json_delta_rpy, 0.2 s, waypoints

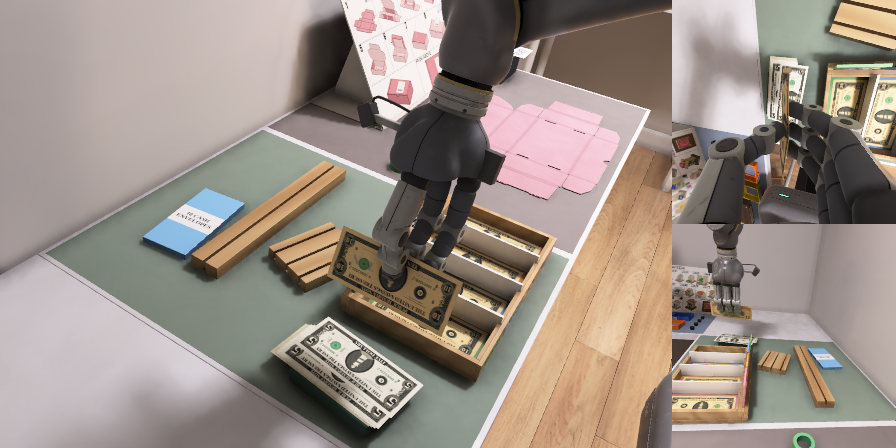R 472 26 177, 5 31 -95, -14 -94 -31, 0, tips 0 -10 174, 30 11 178, 0 12 178, -30 11 178. Camera 330 522 602, 33 -73 -60, -87 -48 10

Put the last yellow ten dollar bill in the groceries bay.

{"arm": {"position": {"x": -14.8, "y": -47.4, "z": 2.0}, "rotation": {"roll": 0.3, "pitch": 0.4, "yaw": 1.5}, "thumb": {"thumb_x": 0.0, "thumb_y": 2.0, "thumb_z": -0.7}, "index": {"index_x": 0.0, "index_y": 0.5, "index_z": -0.2}, "middle": {"middle_x": 0.0, "middle_y": -6.6, "middle_z": -2.5}, "ring": {"ring_x": 0.0, "ring_y": 0.1, "ring_z": -0.4}}}
